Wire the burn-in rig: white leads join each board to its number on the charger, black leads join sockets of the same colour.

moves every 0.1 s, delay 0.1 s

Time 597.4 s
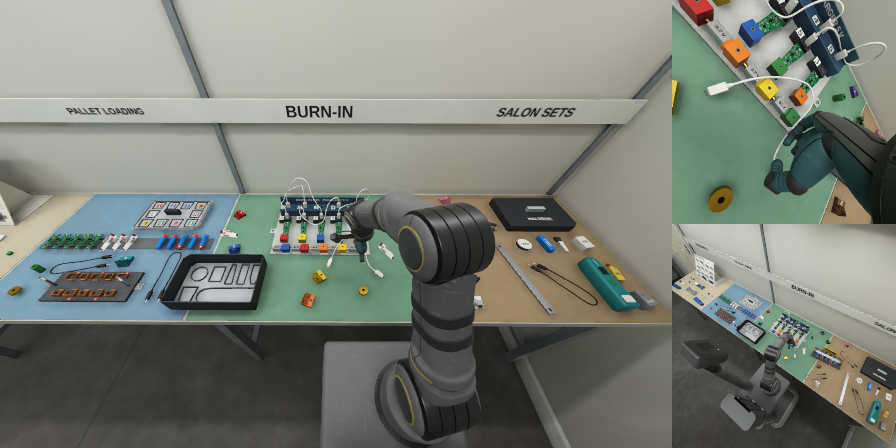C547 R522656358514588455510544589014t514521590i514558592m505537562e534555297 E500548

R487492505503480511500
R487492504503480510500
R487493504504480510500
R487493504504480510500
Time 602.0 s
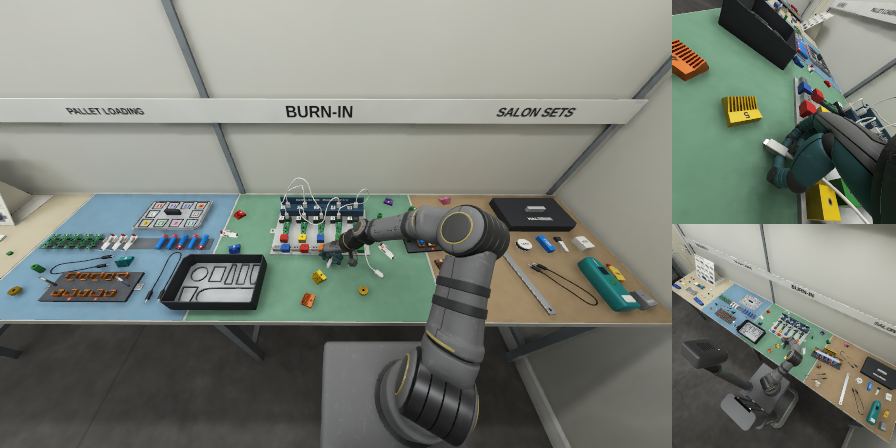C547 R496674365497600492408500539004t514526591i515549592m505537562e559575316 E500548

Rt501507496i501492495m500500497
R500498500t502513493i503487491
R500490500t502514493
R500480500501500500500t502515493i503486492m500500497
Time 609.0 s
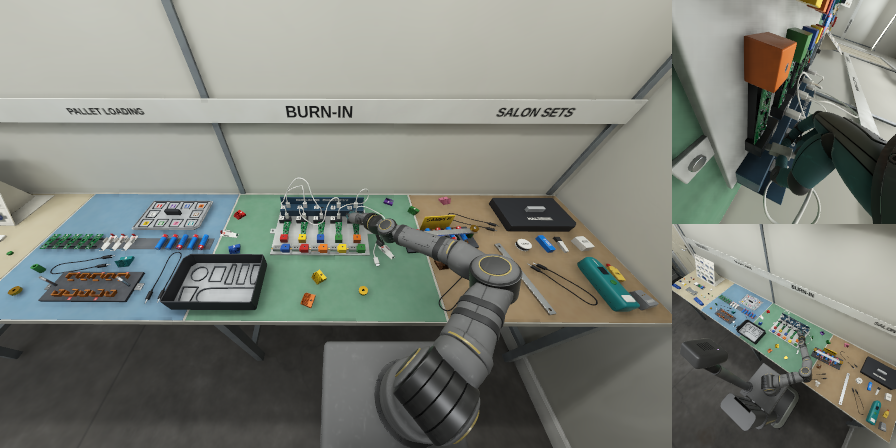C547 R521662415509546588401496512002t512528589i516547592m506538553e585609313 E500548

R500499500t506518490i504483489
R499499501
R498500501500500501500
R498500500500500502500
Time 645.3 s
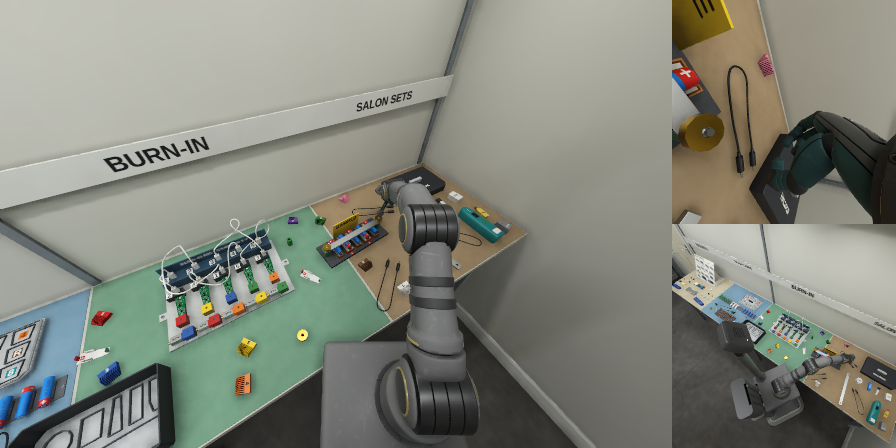C547 R553653424547584527451500587010t514523590i514556592m505536562e542575319 E500548

R500517501
R500509501
hold
R500501500
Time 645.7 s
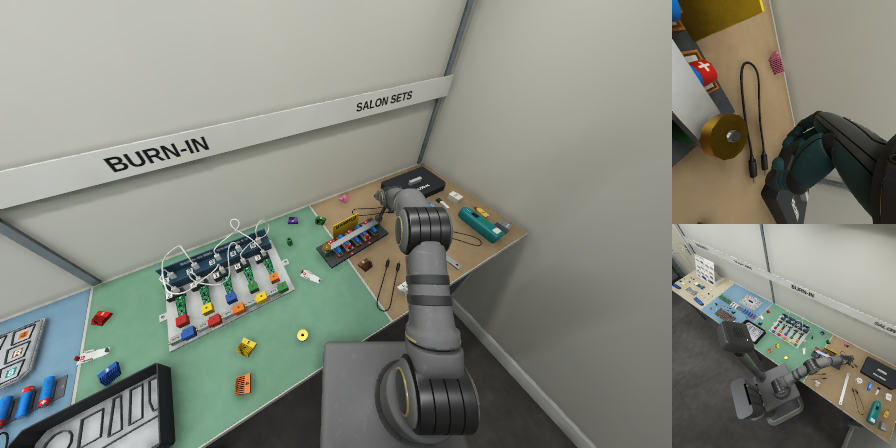C547 R552659424547584527451500587010t514523590i514556592m505536562e541579322 E500548

hold
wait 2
R504503502498506504500
R507506504497511509500
R509508505496515512500
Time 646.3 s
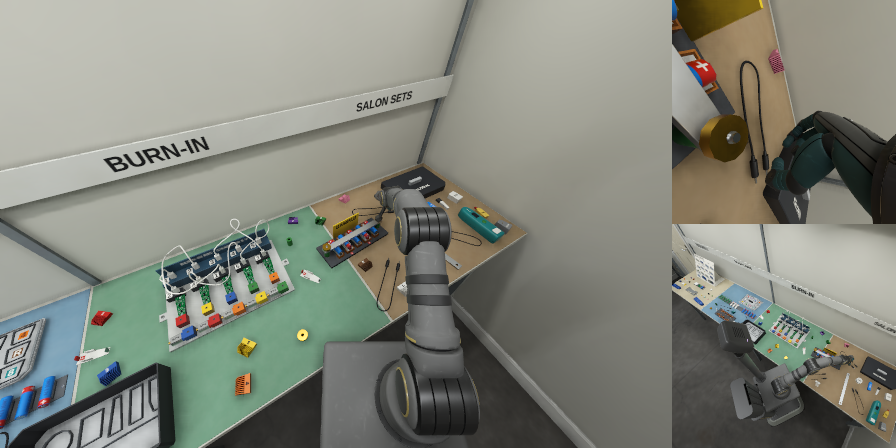C547 R553660424546585524454500589010t514523590i514556592m505536562e541580322 E500548

R510508505496516513500
R510509505495517513500
R510510505495516513500
R511511506496515512500
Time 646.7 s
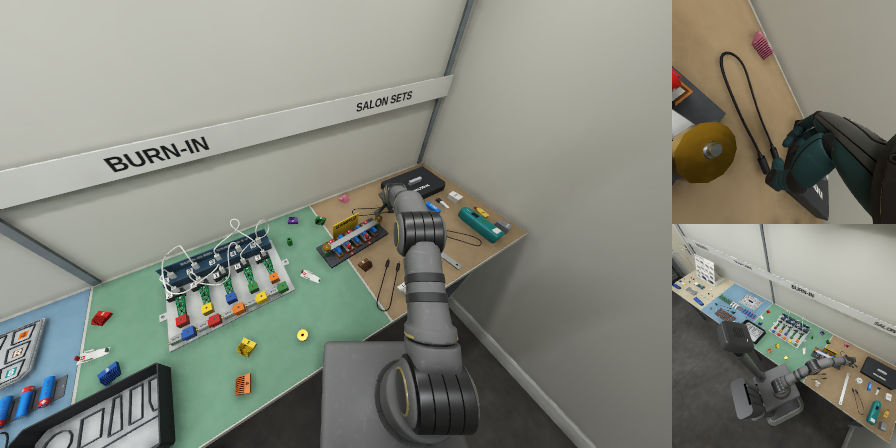C547 R556663426535593511473499596010t514523590i514556592m505536562e542585325 E500548

R512514506497513510500
R512519505498509506500
R511522504499504503500
R507520502
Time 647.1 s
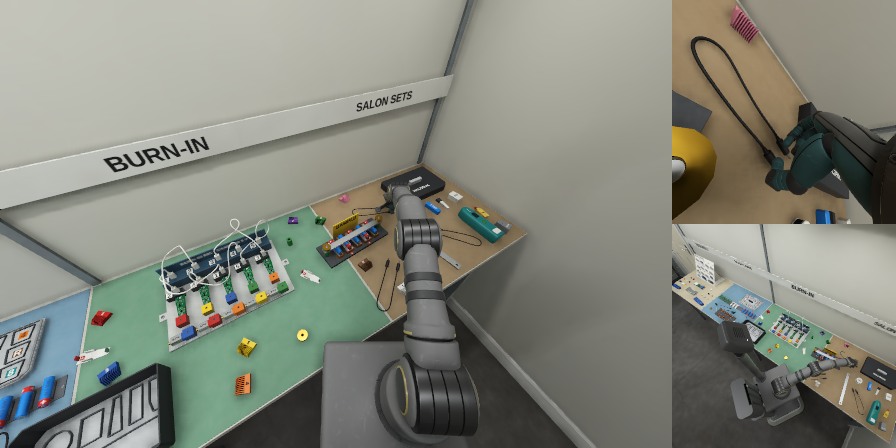C547 R559669428526597503487500599010t514523590i514556592m505536562e544594328 E500548

R505515501
R502508500
hold
Ri500501500
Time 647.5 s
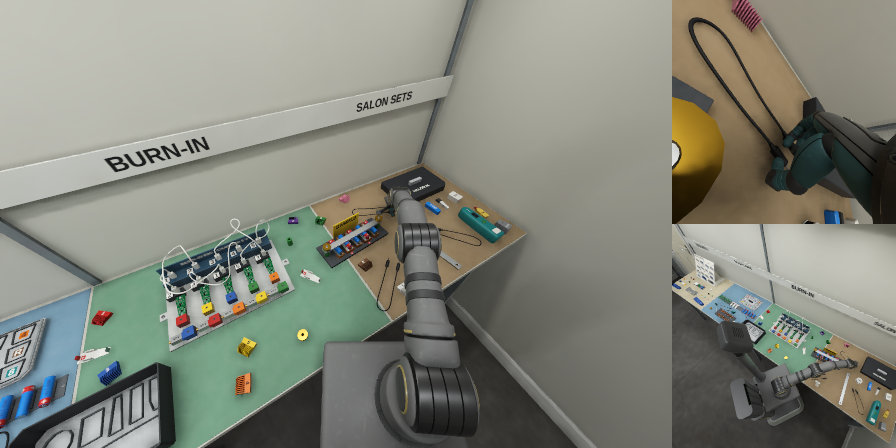C547 R561673429525597504487499599010t514523590i514555591m505536562e545598329 E500548

R501506499
Ri500501501
R501506499
hold
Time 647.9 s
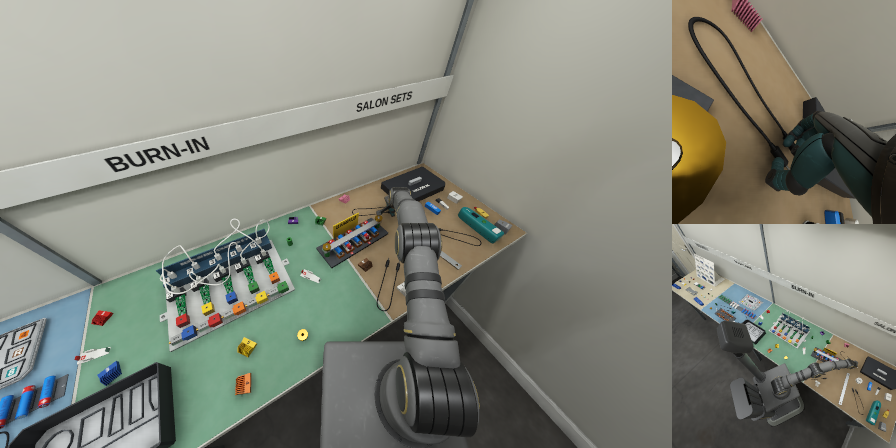C547 R561673429525597505487499599010t514523590i514556591m505536562e545598329 E500548

hold
R502503498502500505500
R502501497506499510500
R502502496508499514500i500500501
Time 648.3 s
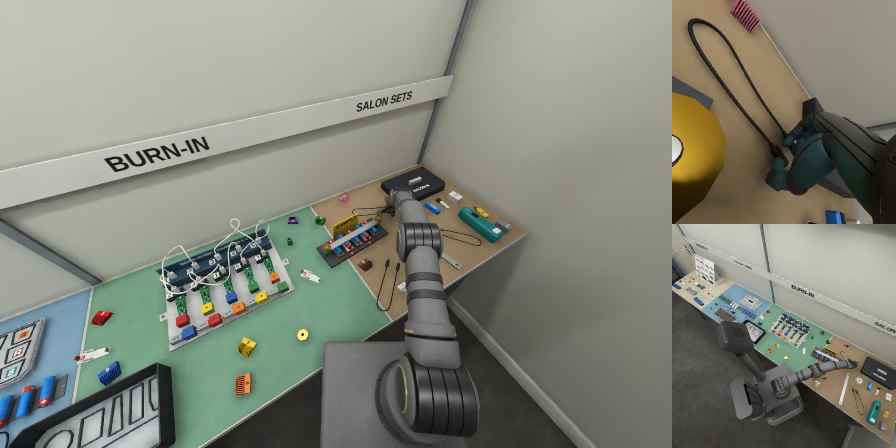C547 R561673429522597507487496599010t514523590i514556591m505536562e546598329 E500548

R502504497507499513500
R501503498505500509500i500499501
R500503499502500504500
hold
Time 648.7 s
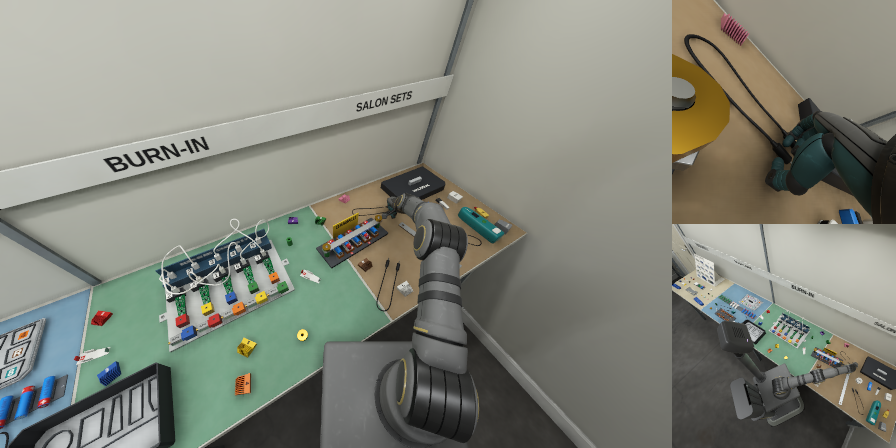C547 R561674428509598515487486598010t514523590i514556592m505536562e555595327 E500548

hold
Ri500500499
hold
Rt500505500i501494499
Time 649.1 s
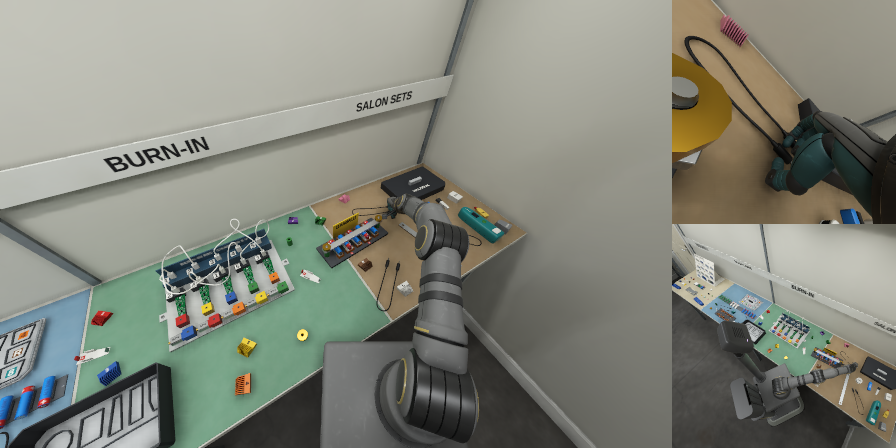C547 R561674428508598515487486598010t514523590i514556592m505536562e556595326 E500548

Ri500495500
Ri500495500
Ri500495500
hold
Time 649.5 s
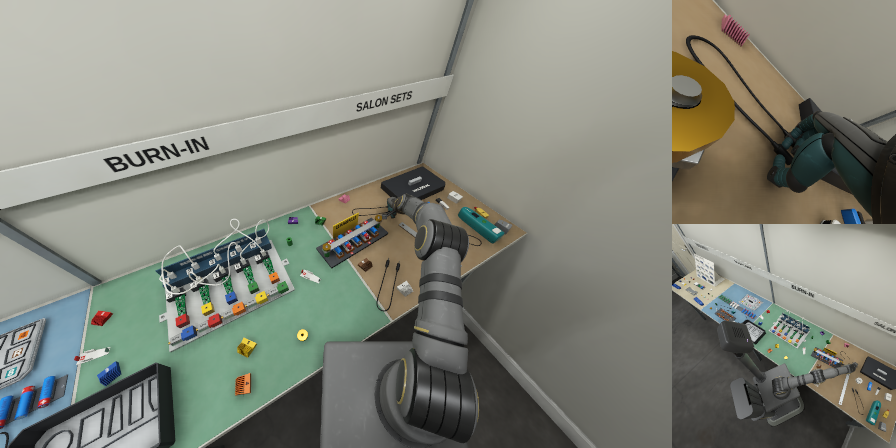C547 R561674428508599515487486598003t514527590i515551592m505536562e556595326 E500548

Rt500499500i500501500
Rt501502498i501496497m500500499
Rt501508495i502490494m500500497
Rt502513493i503486492
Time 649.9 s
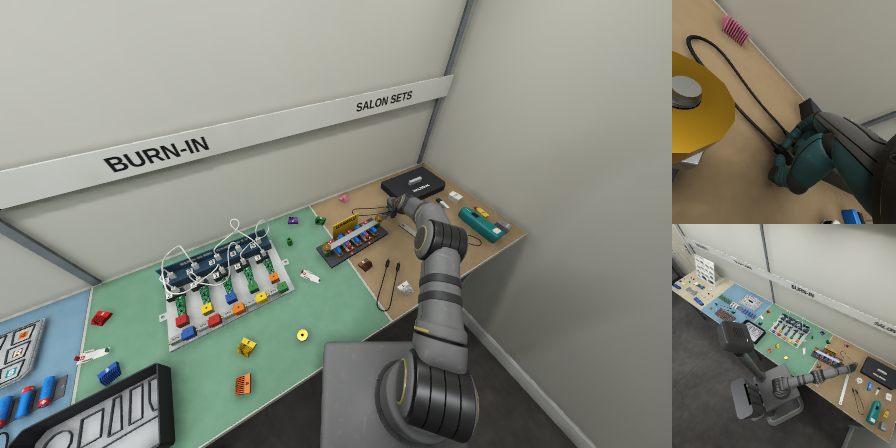C547 R561674428508599515487486598002t515528590i515548591m505537562e556595326 E500548

Rm500500497
Rt502513494i503487493m500500497
hold
Ri503487492m500500497
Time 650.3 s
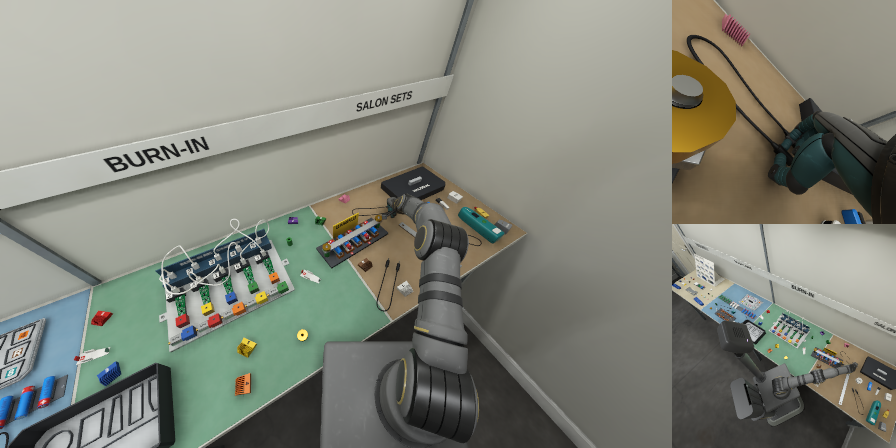C547 R561674428508599515487486598001t515529589i516547591m505537558e556595326 E500548

hold
hold
Rt502514493m500500498
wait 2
R501495500m500501499
R501485500
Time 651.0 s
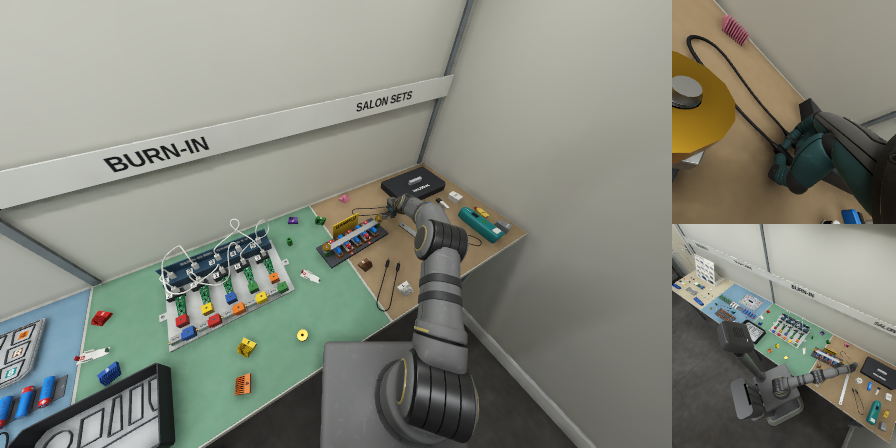C547 R561674428508599515487486598001t515529589i515547591m505537554e556595326 E500548

R501470500
R501456499
R502446498500503500500
R503440497499511501500
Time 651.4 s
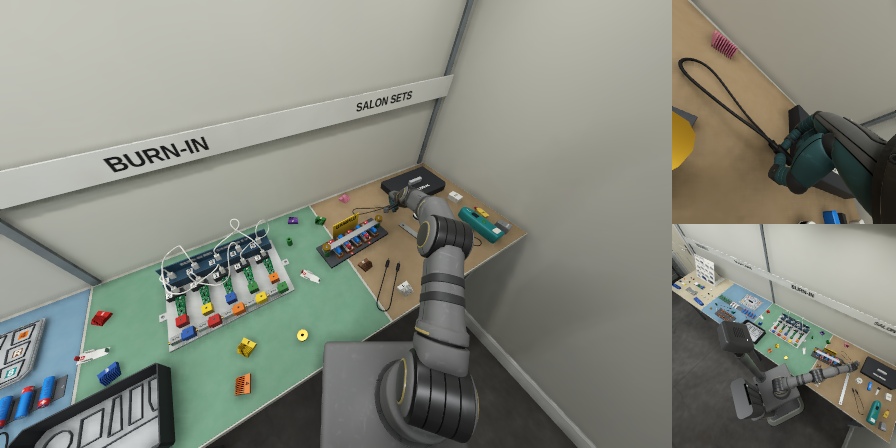C547 R561663428509599515487486598001t515529589i515547591m505538553e555590325 E500548

R503437497498518501500
R503435497497522501500
R504435497497523501500
R504435496498523501500
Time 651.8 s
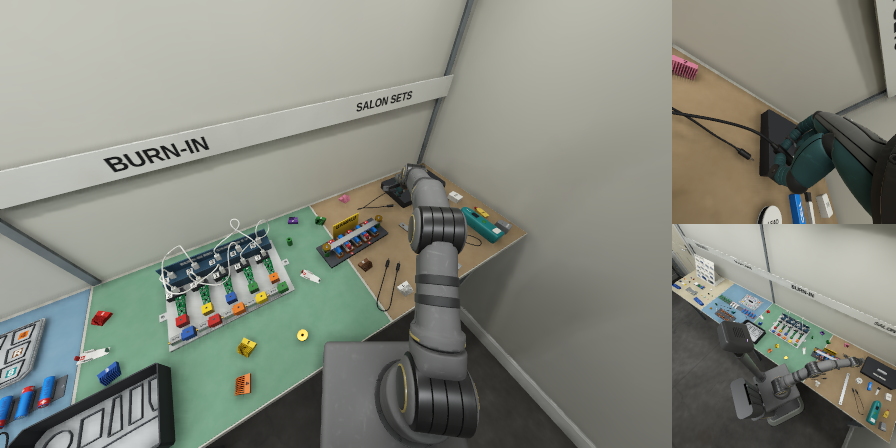C547 R562641426510599511508489599001t515529589i515547591m505538553e547578321 E500548

R504435493498523501500
R503436488498523501500
R503437482498523501500
R503439475498522501500
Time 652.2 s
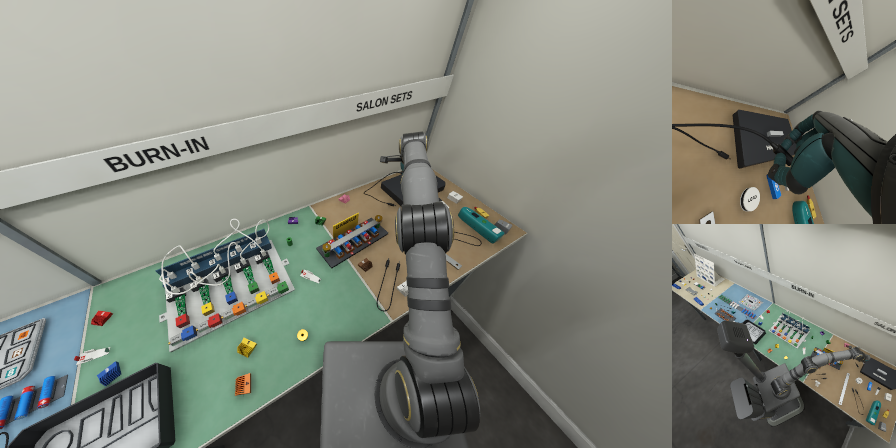C547 R563618423510599505536491593001t515529589i515547591m505538553e539574318 E500548

R503441469498521501500
R503444464497520501500
R503447460497519501500
R503448458497519501500
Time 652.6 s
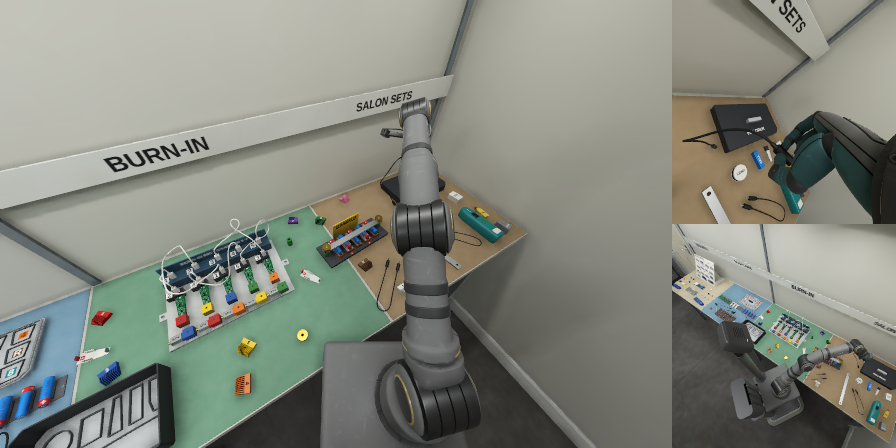C547 R564597412510600500559494581001t515529589i515547591m505538553e535568314 E500548

R503449457498518501500
R502449457498518501500
R497453456497519501500
R490460454497520501500
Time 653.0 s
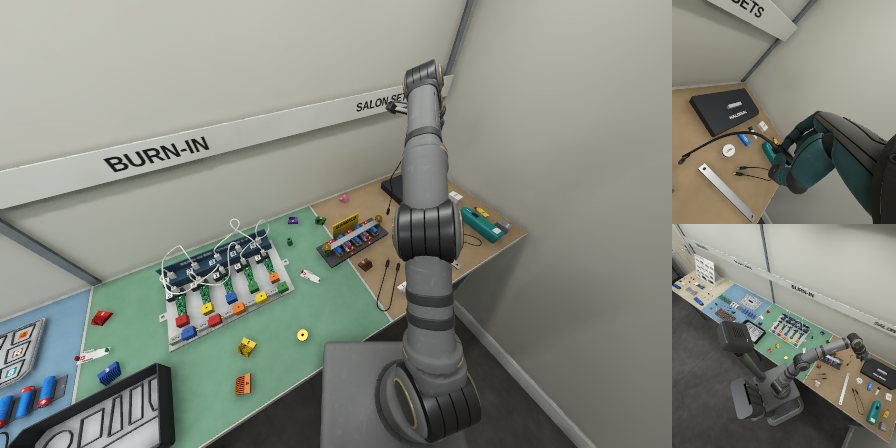C547 R565579397508600497576496565001t515529589i515547591m505538553e534562307 E500548

R482472455497521501500
R475486461497522501500
R467498470497520501500
R456506480497514501500
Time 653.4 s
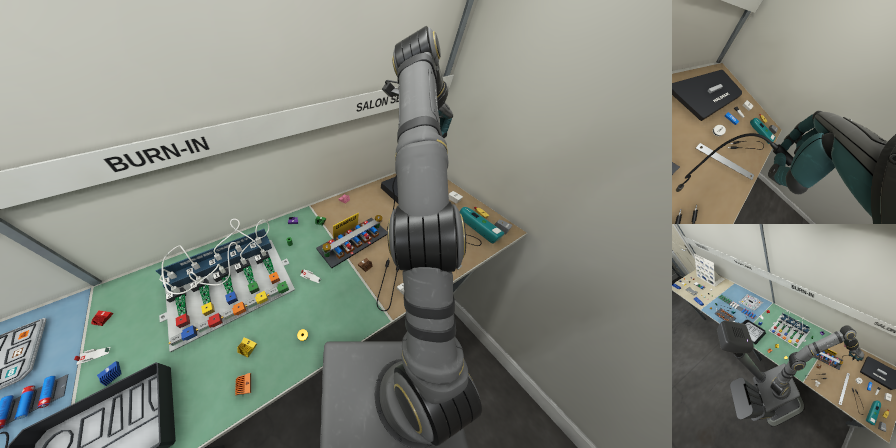C547 R558569381505600493590499543001t515529589i515547591m505538553e531558302 E500548

R447508485498508501500
R440508487
R438507484499501500500t501513494i503486491m500500499
R439507477
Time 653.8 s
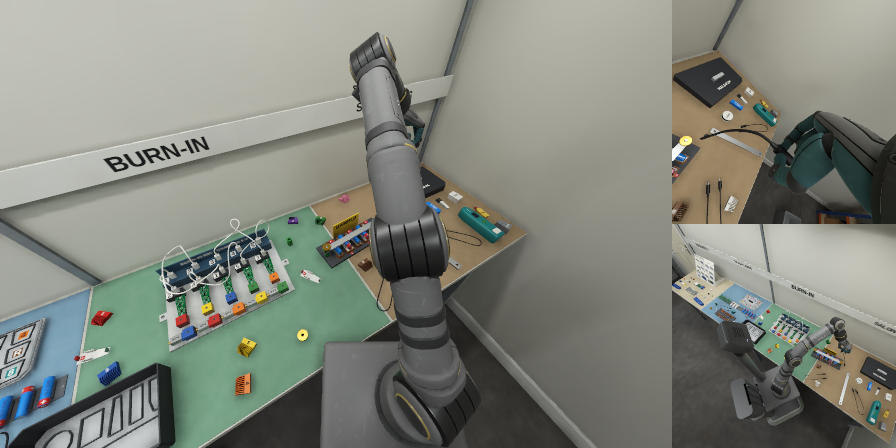C547 R539572376503599491594500534001t515529589i515547591m505538553e524558298 E500548

R444506468
R450506458
R456505453
R461504453
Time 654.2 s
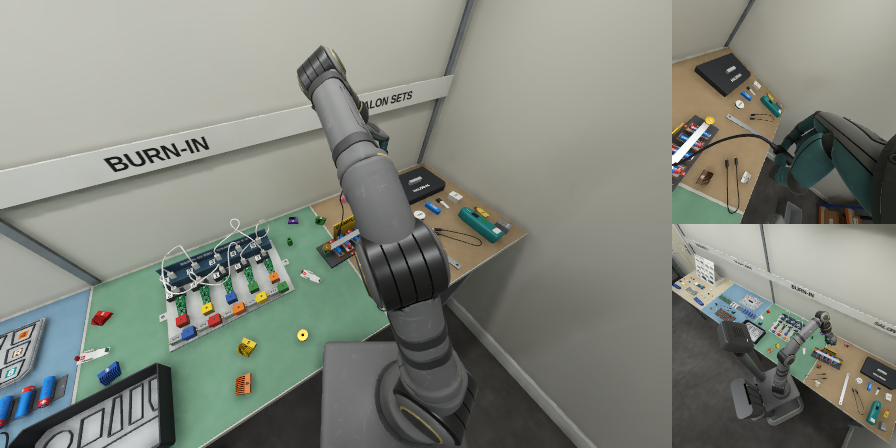C547 R519574364504599490594500534001t514529590i516547592m505538552e519555289 E500548

R467503458
R474503465
R482502475
R491501487
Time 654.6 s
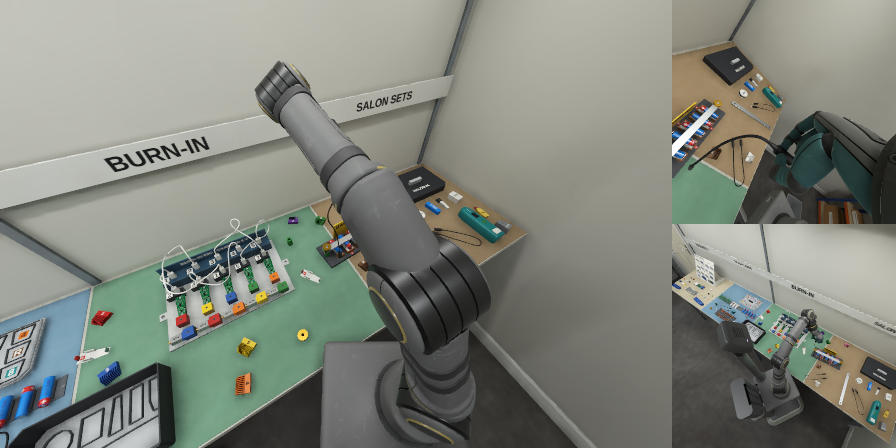C547 R507575349504599490594500534001t514529590i516547592m505538552e522550279 E500548

hold
hold
hold
R501500501
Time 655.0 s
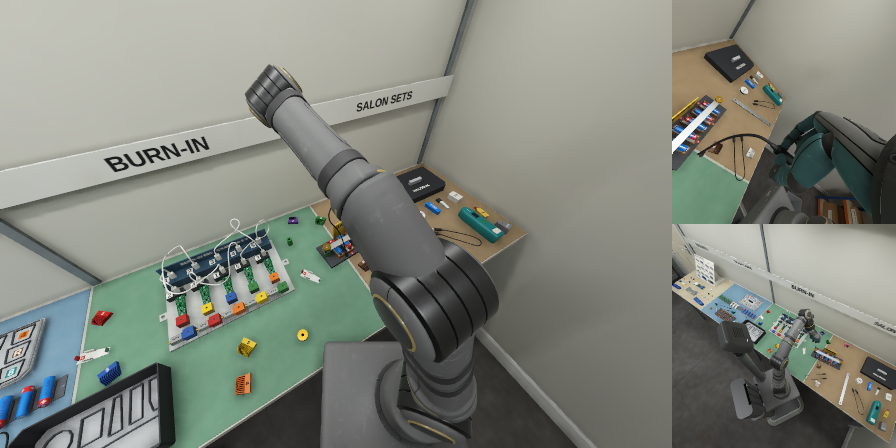C547 R505576347504599490594500534001t514529590i516547592m505538552e523550278 E500548

hold
hold
R501500502
hold
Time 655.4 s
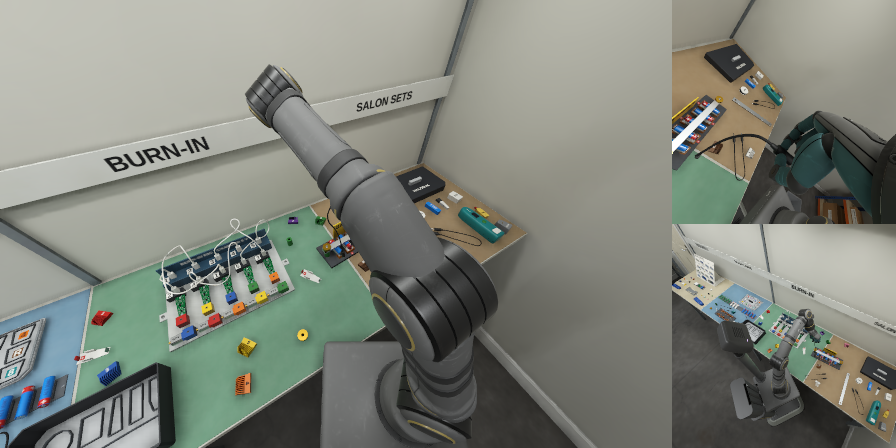C547 R505576347504599490594500534001t514529590i516547592m505538552e522550278 E500548

hold
hold
hold
hold
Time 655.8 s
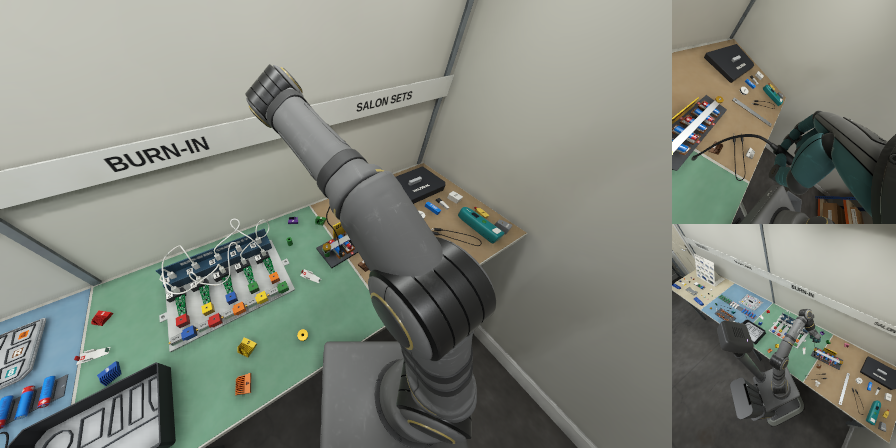C547 R505576347504599490594500534001t514529590i516547592m505538552e522550278 E500548

hold
hold
hold
hold
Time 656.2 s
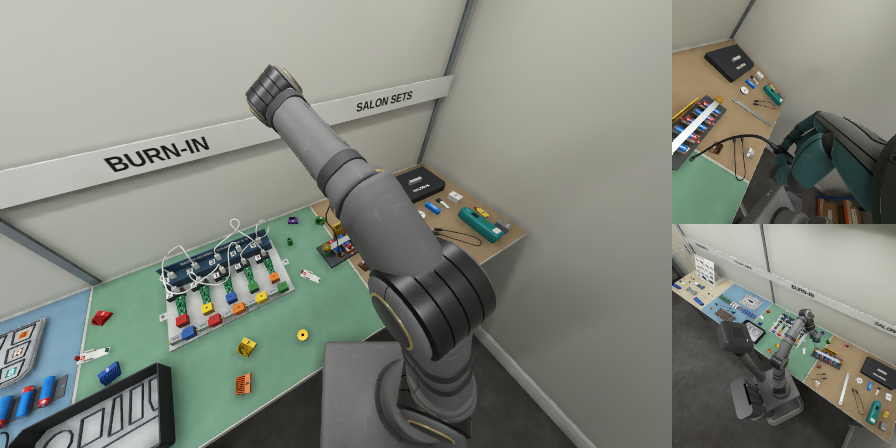C547 R505576347504599490594500534001t514529590i516547592m505538552e522550278 E500548

hold
hold
hold
hold
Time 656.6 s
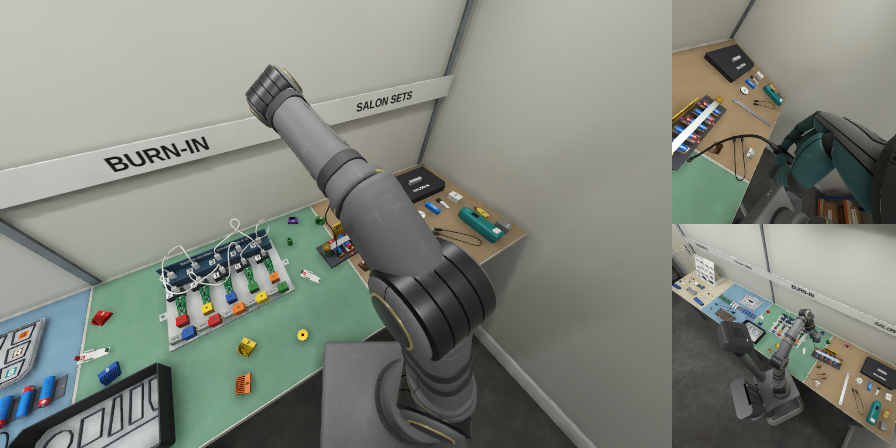C547 R505576347504599490594500534001t514529590i516547592m505538552e522550278 E500548

hold
Rt503513494i503486490
hold
hold
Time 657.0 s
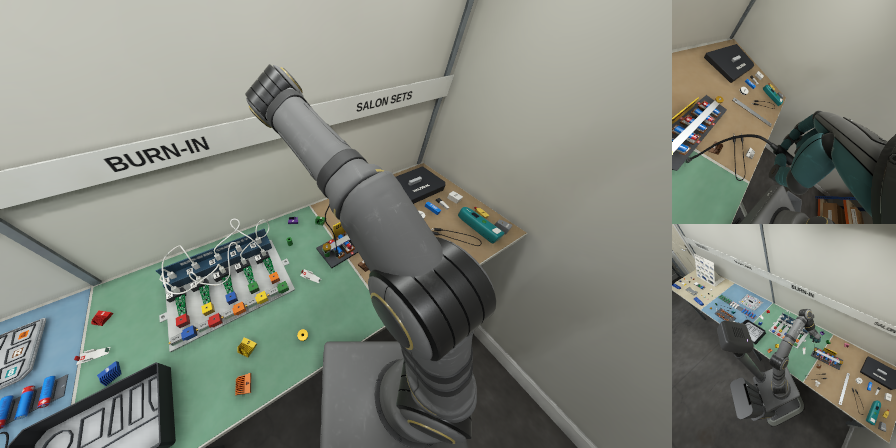C547 R505576347504599490594500534001t514529590i516547592m505538552e522550278 E500548

hold
hold
hold
hold
hold
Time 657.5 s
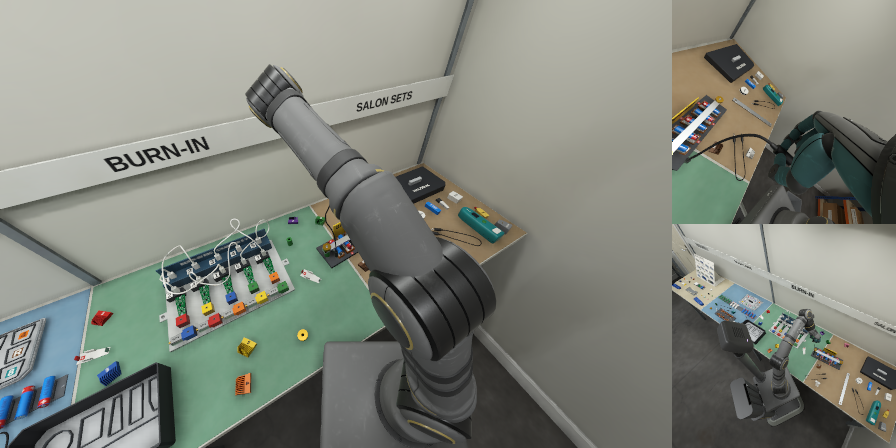C547 R505576347504599490594500534001t515529590i516547592m505538552e522550278 E500548

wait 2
B497504506
B491512519
B484522534
B477530548
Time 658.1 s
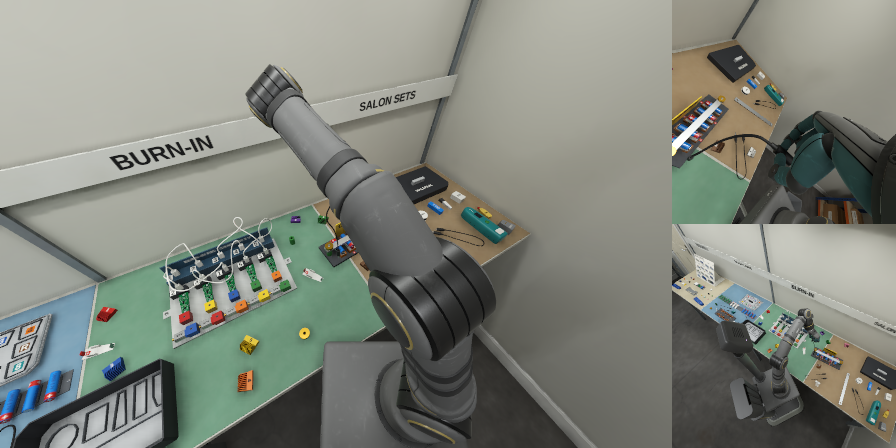C548 R505576347503599490594501534001t515529590i516547592m505538552e521550277 E500548

B471537559
B467542568
B464546574
B462547576
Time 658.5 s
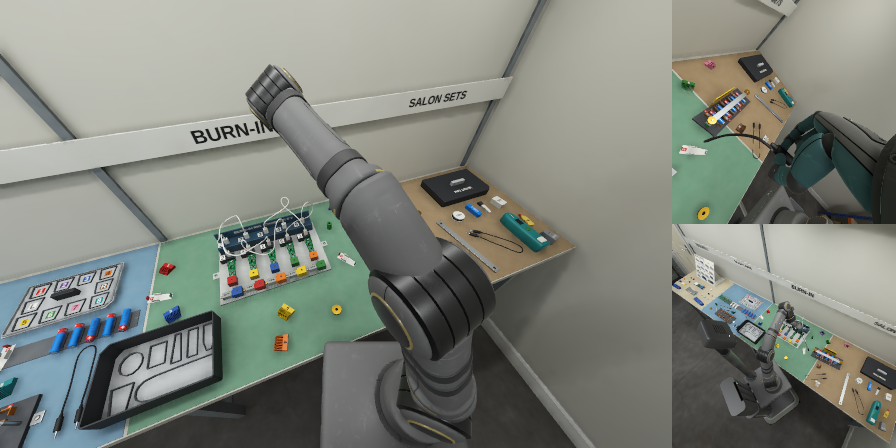C547 R505576347503599490594500534001t515529590i516547592m505538552e522550278 E500548

B462546575
B465543571
B469538564
B475532553
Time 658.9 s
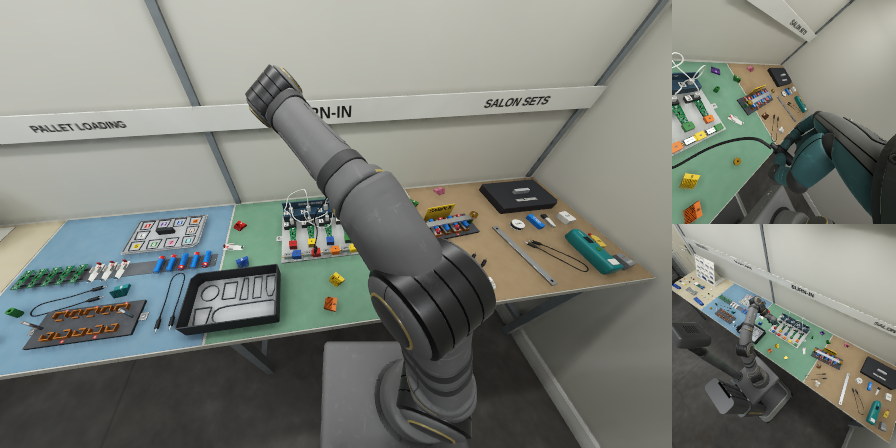C547 R505576347504599490594500534001t515529590i516547592m505538552e523550278 E500548

B481525541
B488517526
B495508511
hold
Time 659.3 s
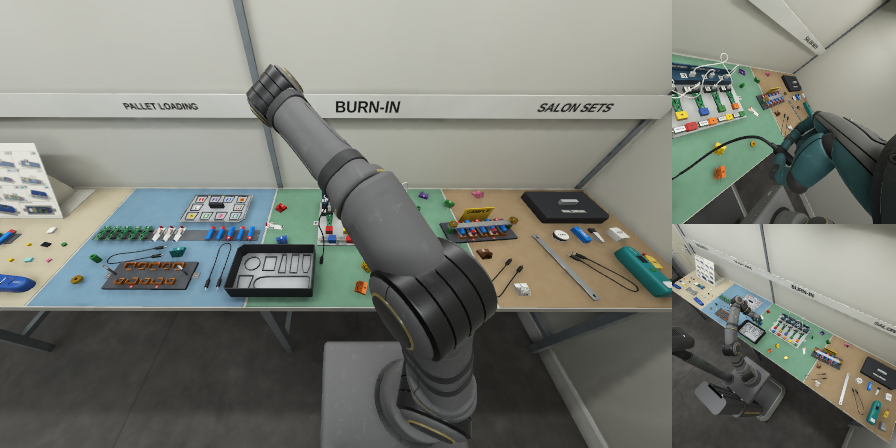C547 R506576347504599490594500534001t515529590i516547592m505538552e523550278 E500548

hold
hold
hold
hold
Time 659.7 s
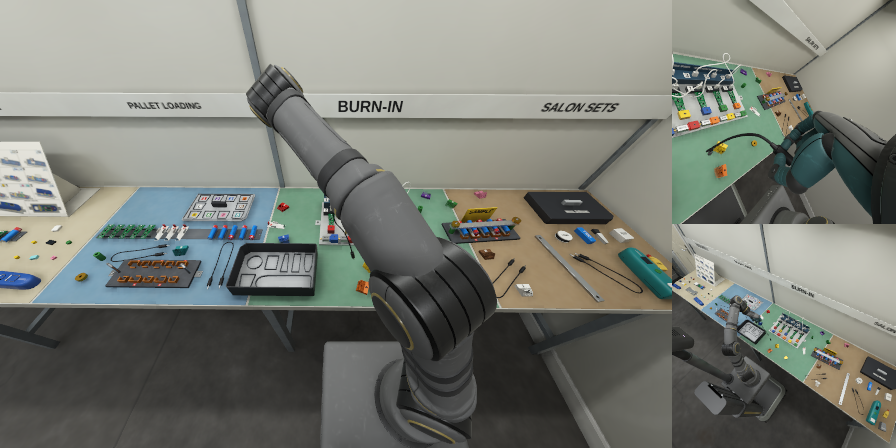C547 R505576347503599490594500534001t515529590i516547592m505538552e522550278 E500548

hold
hold
hold
hold
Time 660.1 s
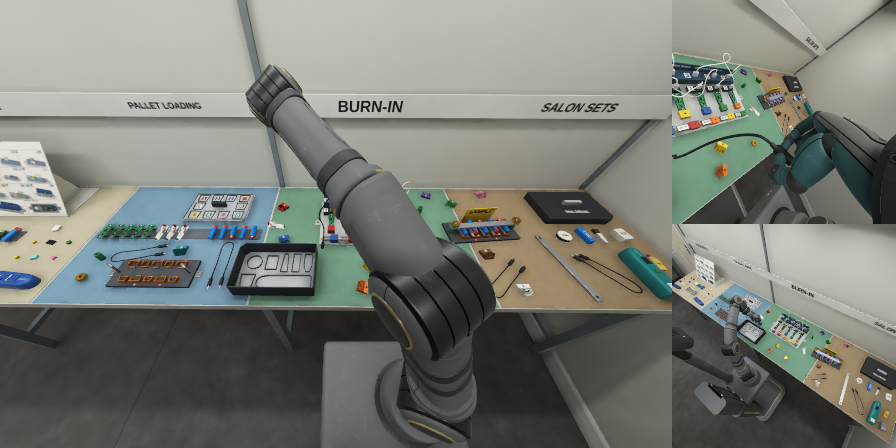C547 R505576347504599490594500534001t515529590i516547592m505538552e522550278 E500548

R501510501
R502522501
R503537502
R506547505
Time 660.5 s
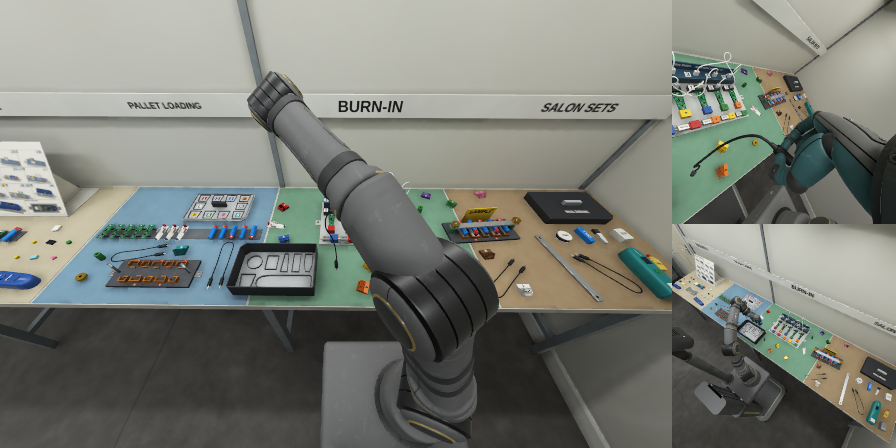C547 R505579347504599490594500534001t515529590i516547592m505538552e523550277 E500548

R513552512
R522552520
R531547529
R537542534
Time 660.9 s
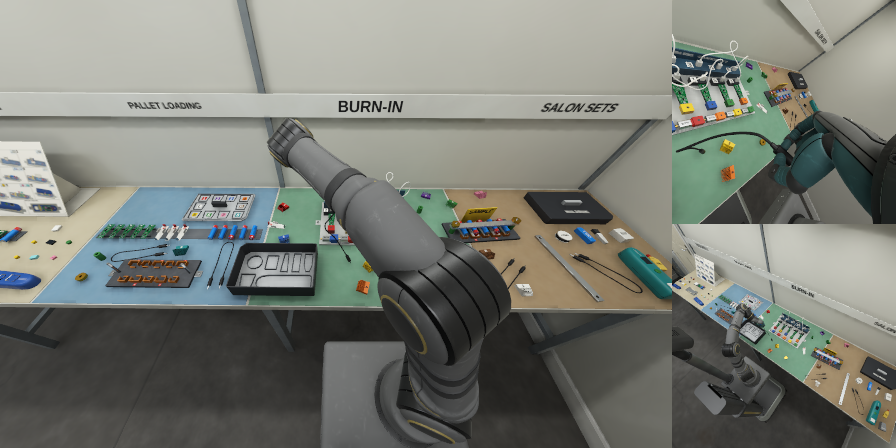C547 R509597351504599490594500534001t515529590i516547592m505538552e524549277 E500548

R539538537
R539538538
R538540537
R536544534
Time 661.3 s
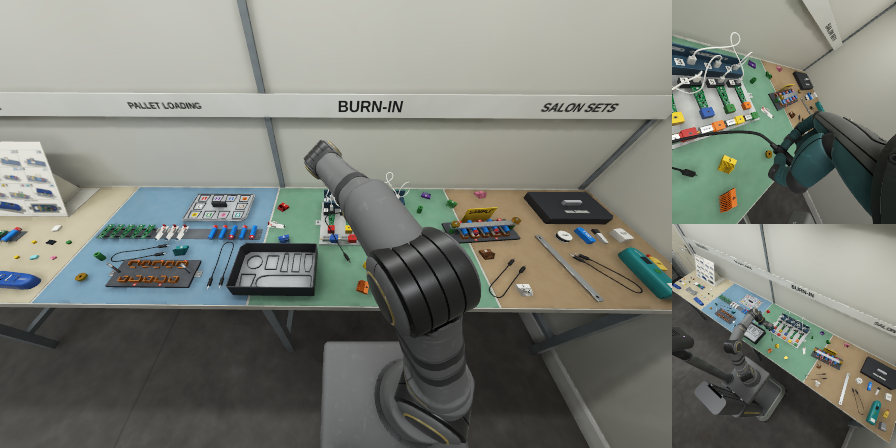C547 R522611363503599489594500534001t515529590i516547592m505538552e521552283 E500548

R534548524
R532552513501500500500
R529551493
R526549476
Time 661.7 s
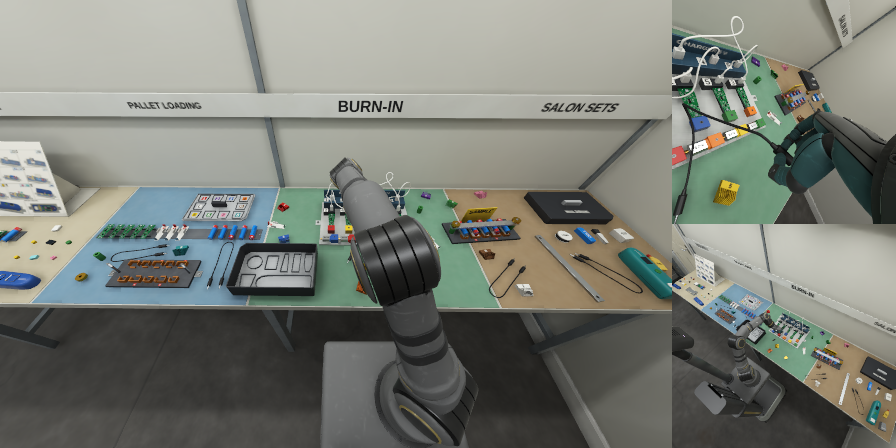C547 R534628372503599489594500534001t515529590i516547592m505538552e518556292 E500548

R522545462
R520544457
R517545457
R516548460500501500500t502512495i503486489e489503498
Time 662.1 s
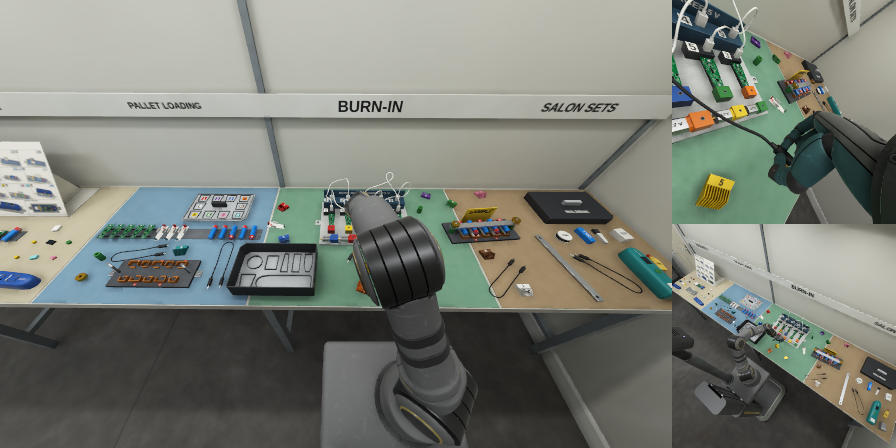C547 R542646362504599490594500534001t515529590i516547592m505538552e519555290 E500548

R513549467
R510548474
R507542483
R504534490
